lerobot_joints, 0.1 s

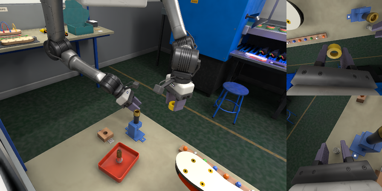R joints -19 6 -33 97 -156 34 -39, 280 27 911, 44 62 -64, 82 -58 0, 36. L joints 30 11 -43 91 29 -106 134, 486 72 1063, 0 0 -100, -100 1 0, 38. Torso joints 625. Base. Camera 858 -296 1430, -71 43 -56, 47 88 8
{"right_j1.pos": -18.6, "right_j2.pos": 6.0, "right_j3.pos": -32.5, "right_j4.pos": 97.0, "right_j5.pos": -155.7, "right_j6.pos": 33.8, "right_j7.pos": -39.3, "right_grip.pos": 38, "left_j1.pos": 30.1, "left_j2.pos": 11.0, "left_j3.pos": -42.7, "left_j4.pos": 91.4, "left_j5.pos": 28.6, "left_j6.pos": -106.1, "left_j7.pos": 133.7, "left_grip.pos": 41, "t1.pos": 624.6, "forward.pos": 0.0, "left.pos": 0.0, "turn_left.pos": 0.0}

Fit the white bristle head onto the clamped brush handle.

{"right_j1.pos": -16.9, "right_j2.pos": 6.0, "right_j3.pos": -33.5, "right_j4.pos": 92.1, "right_j5.pos": -153.8, "right_j6.pos": 30.3, "right_j7.pos": -40.6, "right_grip.pos": 38, "left_j1.pos": 30.0, "left_j2.pos": 11.0, "left_j3.pos": -42.7, "left_j4.pos": 91.5, "left_j5.pos": 28.7, "left_j6.pos": -106.1, "left_j7.pos": 133.7, "left_grip.pos": 34, "t1.pos": 624.6, "forward.pos": -0.1, "left.pos": 0.0, "turn_left.pos": 0.0}
